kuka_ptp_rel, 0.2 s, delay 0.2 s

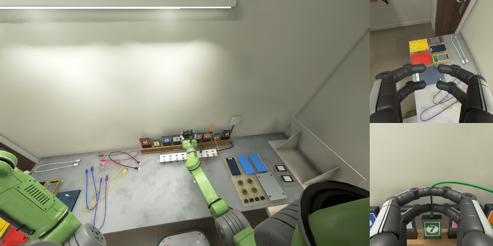R joints -14 -20 49 53 -108 -20 -151, 674 -116 168, 100 -2 -2, -2 -100 0, 0, tips 18 -6 130, 18 5 130, -18 7 131, -18 -7 131. L joints 45 -19 75 83 115 128 -116, 356 592 328, 16 62 -77, 97 -26 0, 20, tips 18 18 131, 18 -18 130, -18 -18 130, -18 18 130. Torso joints 804. Base. Camera 111 -11 805, 71 -11 -69, -15 -99 0

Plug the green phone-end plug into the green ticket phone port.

R: PTP_REL {A1 0.03, A2 0.21, A3 -0.35, A4 0.04, A5 -0.28, A6 -0.01, A7 0.31}
R: SET_thumb({thumb_x 0.0, thumb_y 2.2, thumb_z -2.1})
R: SET_index({index_x 0.0, index_y -3.6, index_z -3.1})
R: SET_middle({middle_x 0.0, middle_y -3.6, middle_z -3.5})
R: SET_ring({ring_x 0.0, ring_y 3.9, ring_z -4.0})
L: PTP_REL {A1 -0.04, A2 0.03, A3 0.02, A4 -0.05, A5 -0.05, A6 0.02, A7 0.00}
L: GRIP(19.7)
